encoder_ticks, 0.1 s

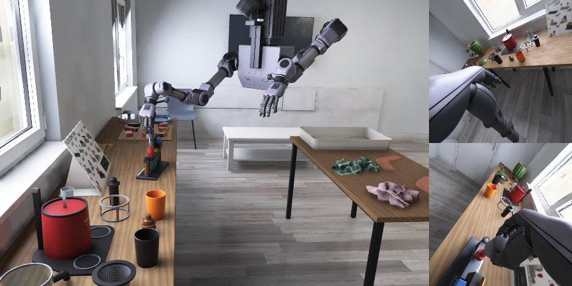R joints 50 3 61 21 -80 -31, 707 -245 245, -1 -1 -100, 85 52 -1, 34, tips 14 21 124, 22 69 125, 5 70 125, -12 43 56, -28 40 51. L joints -25 133 126 52 -26 88, 517 347 406, 0 0 -100, -100 0 0, 96, tips 15 12 123, 26 -105 124, 5 -106 125, -16 -106 122, -40 -102 103. Torso joints 774. Base. Camera 1999 1196 743, -76 -59 -28, -62 78 3
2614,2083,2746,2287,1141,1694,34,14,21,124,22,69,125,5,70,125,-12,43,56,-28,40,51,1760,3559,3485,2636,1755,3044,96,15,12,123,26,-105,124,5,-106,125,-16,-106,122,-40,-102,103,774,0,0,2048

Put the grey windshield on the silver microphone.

2604,2082,2725,2290,1172,1683,19,16,34,122,21,62,124,5,64,123,-12,43,56,-27,39,51,1760,3559,3485,2636,1755,3044,96,15,12,123,26,-105,124,5,-106,125,-16,-106,122,-40,-102,103,774,0,0,2048
